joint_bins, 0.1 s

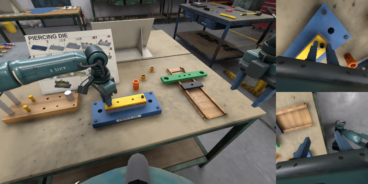R joints 126 70 -113 113 -75 96 -63, 388 -331 213, -1 -1 -100, -97 -26 1, 68. L joints 85 34 -90 95 -94 88 17, 478 133 81, 0 0 -100, 70 71 0, 23. Torso joints 367. Base. Head 0 43. Camera 112 0 480, 73 0 -68, 0 -100 0

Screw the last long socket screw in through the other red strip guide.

128 128 128 128 128 128 128 157 127 128 129 128 127 129 168 54 128 128 128 128 128 128
